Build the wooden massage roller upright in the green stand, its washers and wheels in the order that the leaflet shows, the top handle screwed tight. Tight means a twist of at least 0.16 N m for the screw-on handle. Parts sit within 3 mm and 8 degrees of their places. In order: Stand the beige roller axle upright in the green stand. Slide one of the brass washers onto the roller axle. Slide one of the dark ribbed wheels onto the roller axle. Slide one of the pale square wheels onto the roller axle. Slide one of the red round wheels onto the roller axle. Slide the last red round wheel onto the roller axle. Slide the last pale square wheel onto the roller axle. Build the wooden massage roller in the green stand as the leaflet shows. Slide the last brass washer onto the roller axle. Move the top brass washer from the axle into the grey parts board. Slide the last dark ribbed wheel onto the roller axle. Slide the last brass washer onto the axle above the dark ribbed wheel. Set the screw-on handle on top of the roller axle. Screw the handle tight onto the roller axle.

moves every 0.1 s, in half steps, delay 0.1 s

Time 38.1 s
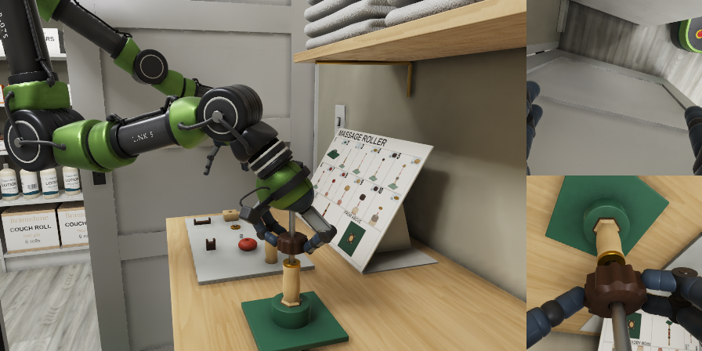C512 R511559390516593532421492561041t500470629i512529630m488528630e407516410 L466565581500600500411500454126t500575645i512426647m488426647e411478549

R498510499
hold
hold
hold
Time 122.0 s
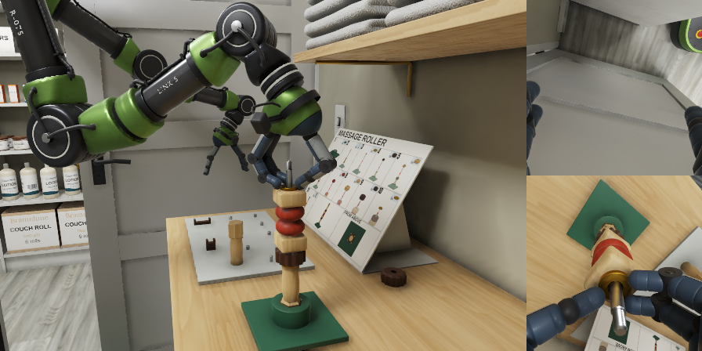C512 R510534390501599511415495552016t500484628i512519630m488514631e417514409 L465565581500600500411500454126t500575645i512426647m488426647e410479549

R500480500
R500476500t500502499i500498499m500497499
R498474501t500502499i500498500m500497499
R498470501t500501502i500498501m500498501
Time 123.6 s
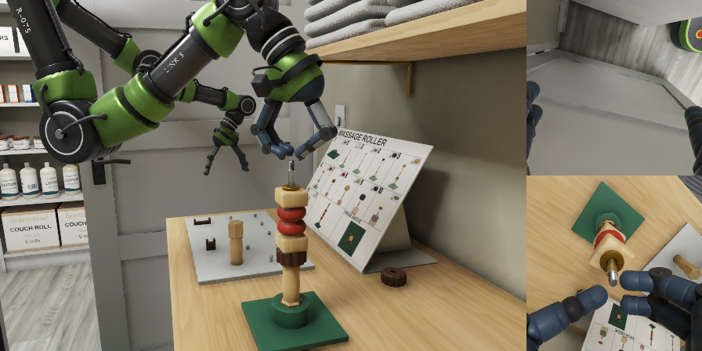C512 R510522389501599511415495552016t500483630i512516631m488514631e423512408 L466565581500600500411500454126t500575645i512426647m488426647e410479549

hold
hold
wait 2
R496508501
R494524500
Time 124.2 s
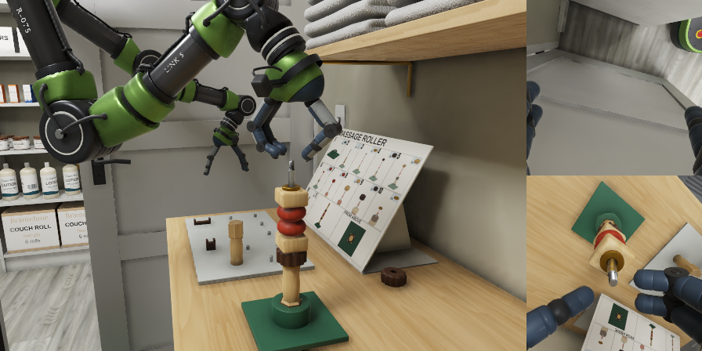C512 R510522390501599511415495552032t500475630i512524631m488524631e423512408 L466565581500600500411500454126t500575645i512426647m488426647e410479549

R492536500
R492542500
R494540498
R496538499
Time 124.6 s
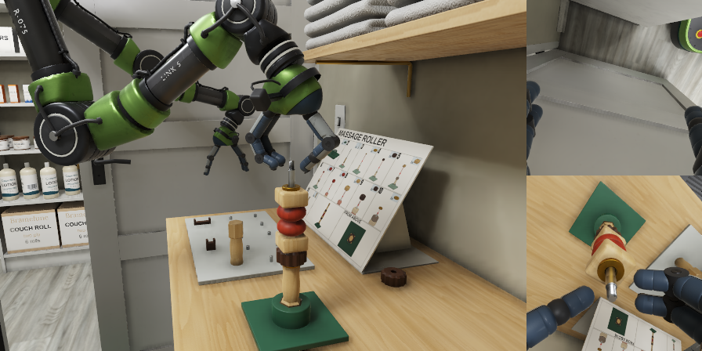C512 R510527389501599511415495552032t500475630i512524631m488524631e420513408 L466565581500600500411500454126t500575645i512426647m488426647e410479549

R498530499
hold
hold
hold
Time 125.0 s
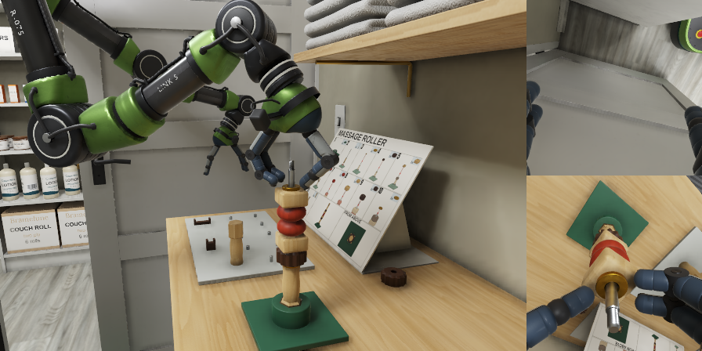C512 R510533389501599511415495552032t500475630i512524631m488524631e418514409 L466565581500600500411500454126t500575645i512426647m488426647e410479549

hold
Rt500505500i500495500m500495500
hold
Rt500505500i500495500m500495500
Rt500505500i500495500m500495500
Rt500505500i500495500m500495500
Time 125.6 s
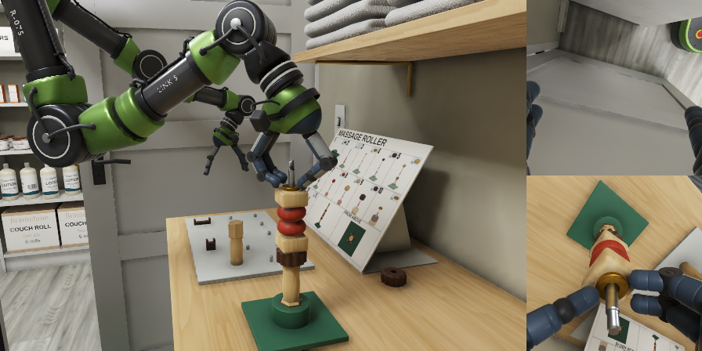C512 R510533389501599511415495552023t500480630i512519631m488520631e417514409 L466565581500600500411500454126t500575645i512426647m488426647e410479549

Rt500505500i500495500m500495500
Rt500500499i500499500m500495500
Rt500499500m500495500
Ri500500499m500495500
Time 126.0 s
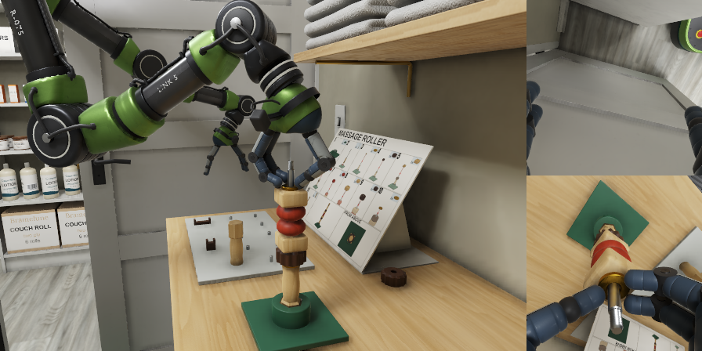C512 R510533389501599511415495552014t500484630i512516631m488514631e417514409 L466565581500600500411500454126t500575645i512426647m488426647e410479549

Rm500495500
Rm500495500
Rm500495500
Rt500502499i500498499m500499499
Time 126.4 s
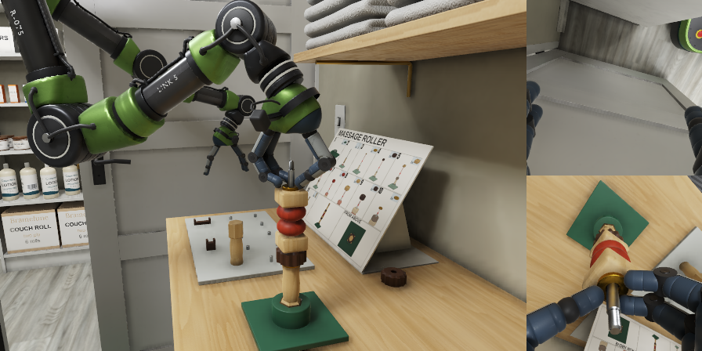C512 R510533389501599511415495552012t500483629i512516631m488508631e417514409 L466565581500600500411500454126t500575645i512426647m488426647e410479549

Rt500504498i500496499m500499498
Rt500505498i500496499m500499498
Rt500504499
Rt500503499
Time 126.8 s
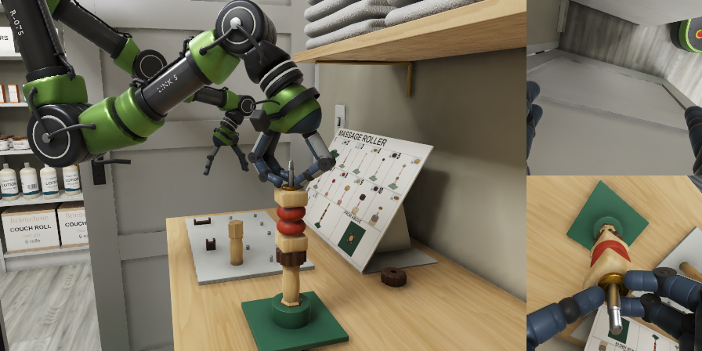C512 R510533389501599511415495552010t500484629i512516630m488506629e417514409 L466565581500600500411500454126t500575645i512426647m488426647e410479549

hold
Rt500503499i500498500m500499500
Rt500502499
hold
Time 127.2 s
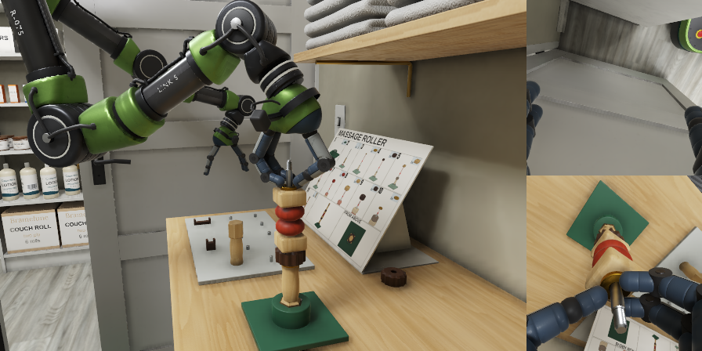C512 R510533389501599511415495552006t500486628i512512629m488505629e418514409 L466565581500600500411500454126t500575645i512426647m488426647e410479549

Rt500502499i500499500m500499500
Rt500501500i500501501m500501501
R496498501t500496501i500505501m500508501
R498496501t500491501i500509501m500513501
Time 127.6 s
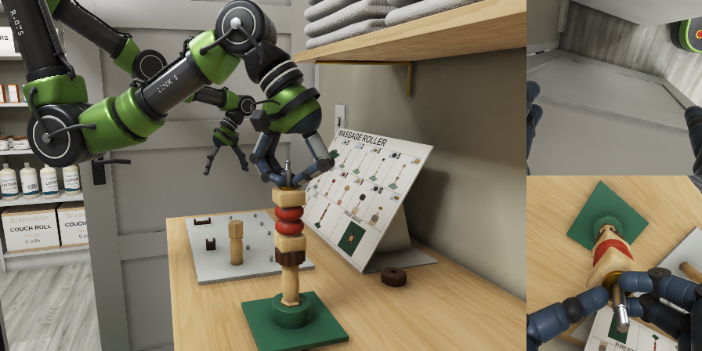C512 R510533389501599511415495552005t500487628i512512629m488505630e418514409 L466565581500600500411500454126t500575645i512426647m488426647e410479549

Rt500489501i500510501m500516500
R498494499t500491501i500508501
Rt500496500m500507500
R496494499497500497500t500499500i500502500
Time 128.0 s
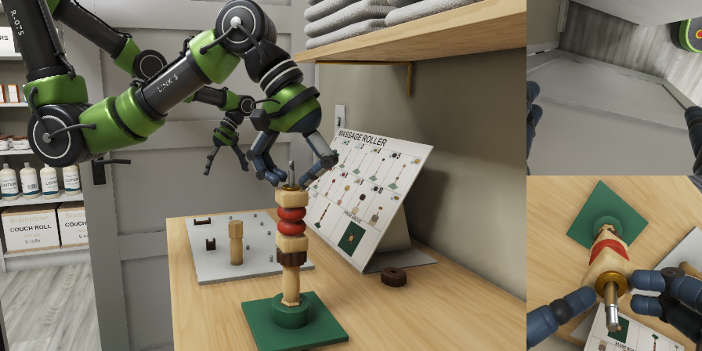C512 R510533390501599511415495552028t500476629i512522631m488521630e418514409 L466565581500600500411500454126t500575645i512426647m488426647e410479549

R496498501489500495500
R496500501484500491500
R496500501480500490500
R496500501482500491500
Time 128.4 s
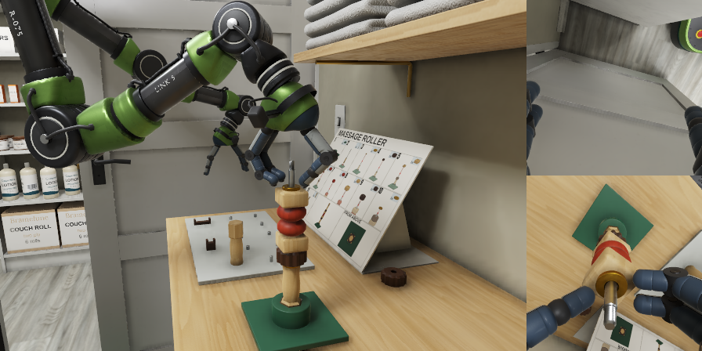C512 R509533389504600504415501552030t500476629i512523631m488523630e416514410 L466565581500600500411500454126t500575645i512426647m488426647e410479549

hold
R498500499
hold
hold
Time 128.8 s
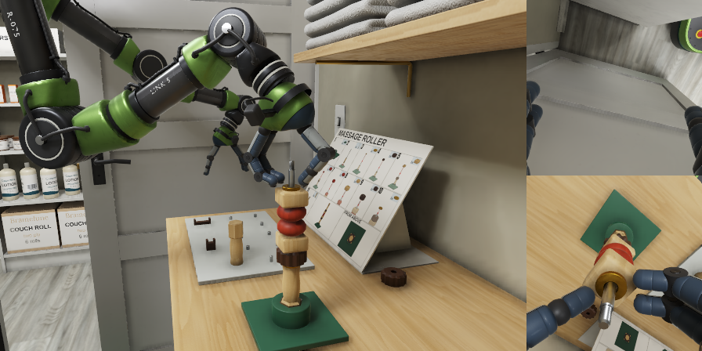C512 R509533389507600498415507552030t500476629i512523631m488523630e413515411 L466565581500600500411500454126t500575645i512426647m488426647e410479549

hold
R498500499
R498502499
R498504499
hold
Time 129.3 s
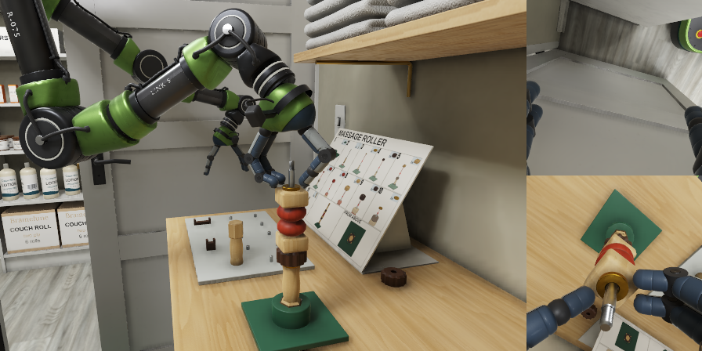C512 R510533389507600498415507552030t500476629i512523631m488523630e413515411 L466565581500600500411500454126t500575645i512426647m488426647e410479549

R496500499
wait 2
Rt500504500i500496500m500496500
Rt500505500i500495500
Rt500505500i500495500m500495500
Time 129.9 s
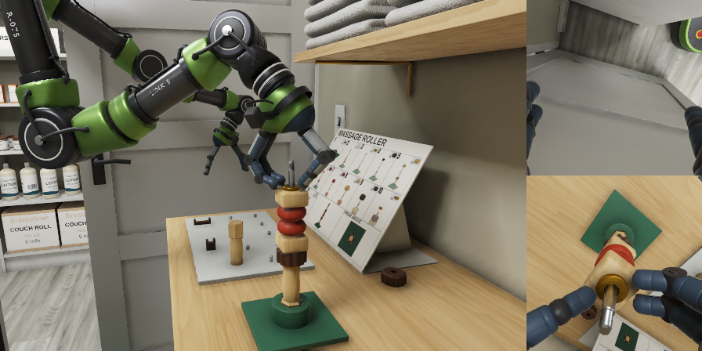C512 R509534389507600498415507552027t500478629i512522630m488521630e412515411 L466565581500600500411500454126t500575645i512426647m488426647e410479549

Rt500505500i500495500m500495500
Rt500505500i500495500m500496500
Rt500505500i500495500m500495500
Rt500505500i500498500m500501500
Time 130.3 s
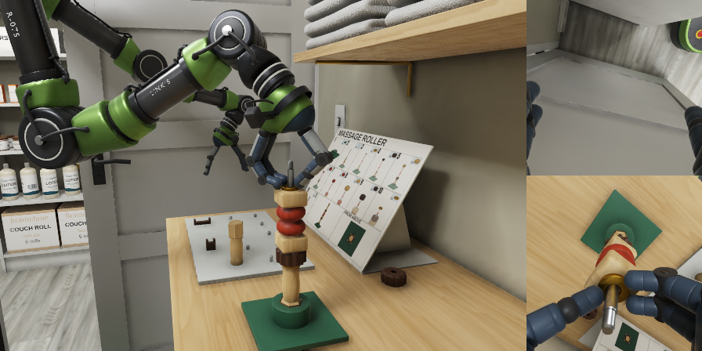C512 R509533389507600498415507552016t500483629i512516631m488516630e412515411 L466565581500600500411500454126t500575645i512426647m488426647e410479549

Rt500501500m500499500
Rt500502498i500497498m500498499
Rt500504497i500495497m500495498
hold
hold
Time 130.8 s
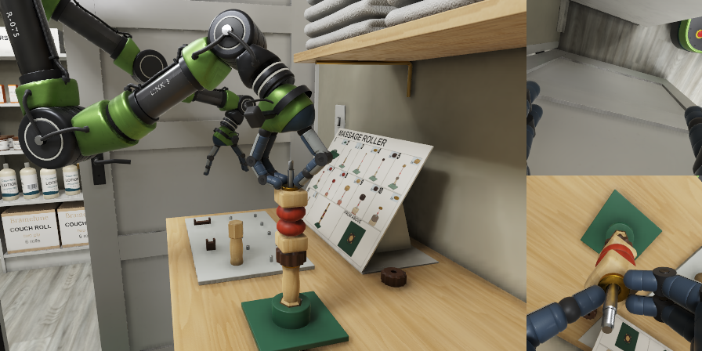C512 R509533389507600498415507552015t500484629i512516631m488516631e412515411 L466565581500600500411500454126t500575645i512426647m488426647e410479549

R498498499
R498494499
R498490499
R498486499
R498482499
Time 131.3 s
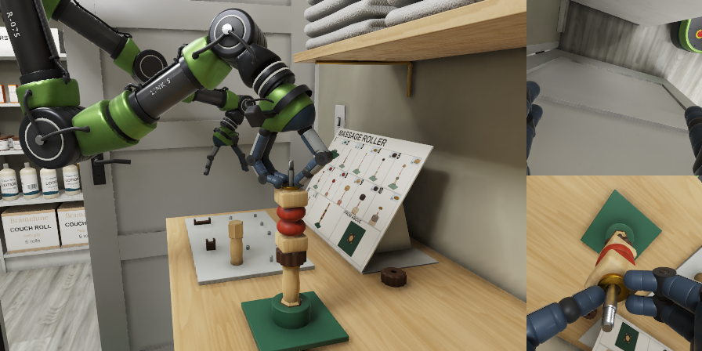C512 R509533389507600498415507552015t500484629i512516631m488516631e413515411 L466565581500600500411500454126t500575645i512426647m488426647e410479549

R498480499
R498476499
R498476499
R498472501
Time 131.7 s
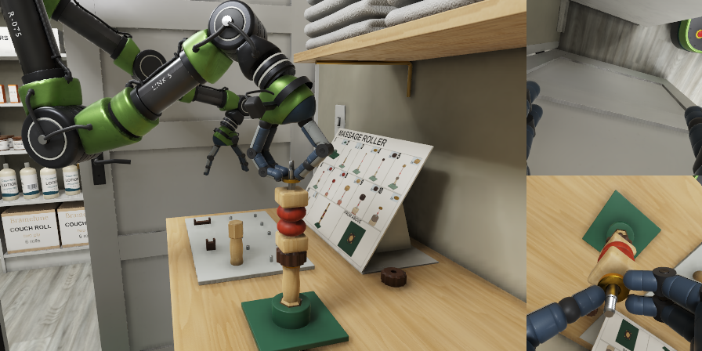C512 R510530389507600498415507552015t500484629i512516631m488516631e414515411 L466565581500600500411500454126t500575645i512426647m488426647e410479549

R498470501
R498468499
R496468499
R496466499
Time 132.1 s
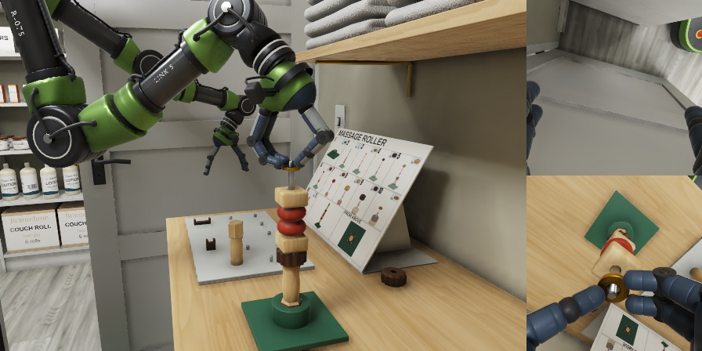C512 R510525389507600498415507552015t500484629i512516631m488516631e417514411 L466565581500600500411500454126t500575645i512426647m488426647e410479549

R496464501
R498462499
R498464499
R498474499
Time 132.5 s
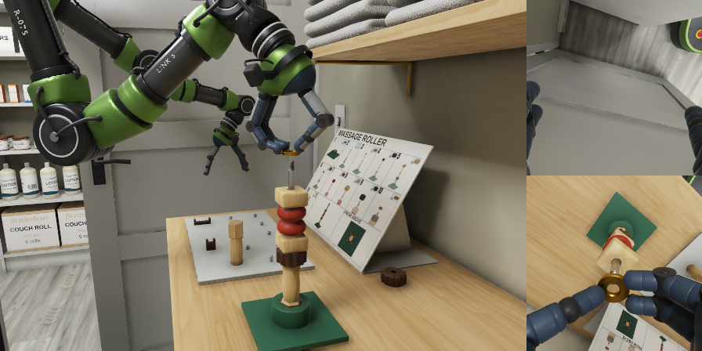C512 R510519389507600498415507552015t500484629i512516631m488516631e420514410 L466565581500600500411500454126t500575645i512426647m488426647e410479549

hold
hold
hold
hold
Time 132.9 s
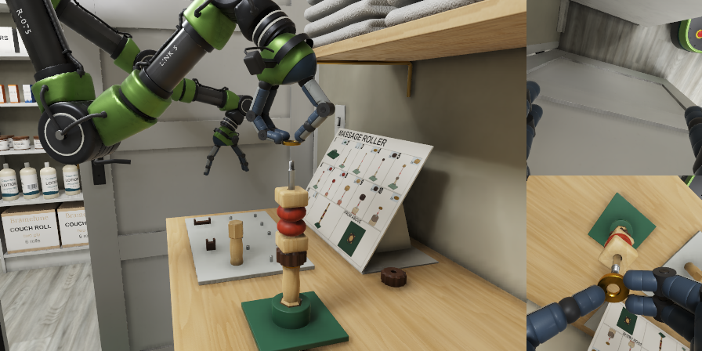C512 R510516389507600498415507552015t500484629i512516631m488516631e421513410 L466565581500600500411500454126t500575645i512426647m488426647e410479549

R496498524500502500500
R495498548500504500500
R494500583500506500500
R494504606501506498500
R494512621501508498500
